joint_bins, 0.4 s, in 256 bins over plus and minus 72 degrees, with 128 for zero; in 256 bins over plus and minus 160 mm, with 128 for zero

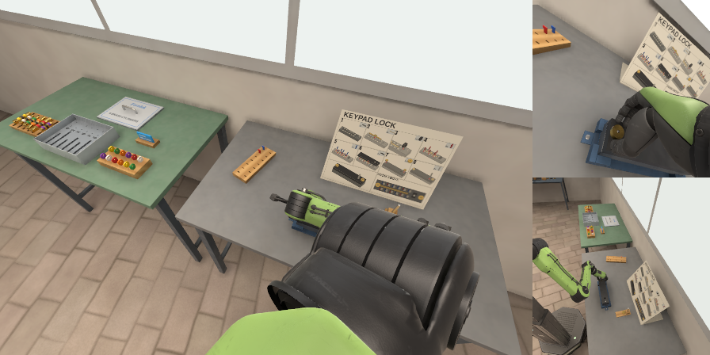R joints -26 41 112 -87 100, 288 -442 77, 0 0 -100, 15 -99 0, 32, tips 15 23 124, 24 70 125, 6 70 125, -10 40 66. Torso joints 888. Base. Head -46 52. Camera 102 -54 787, 43 -45 -78, -72 -70 0

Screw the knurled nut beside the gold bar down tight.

104 149 129 178 109 52 128 135 128 128 122 128 128 123 128 128 128 128 128 128 128 128 128 128
